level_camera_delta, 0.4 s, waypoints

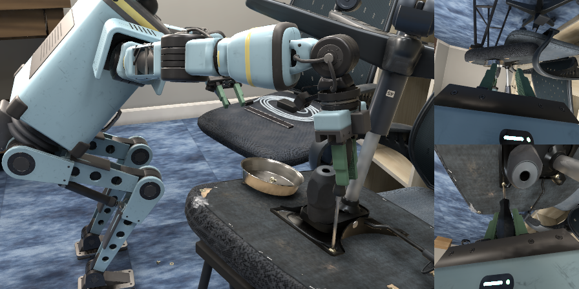R 233 422 736, 16 96 -25, 62 10 78, 26. L 57 522 1332, 29 50 -81, 94 0 34, 40. Camera 1227, 1 44 90, 100 -1 0

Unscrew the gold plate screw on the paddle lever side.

R502510499500478504475 L501501500500500500500
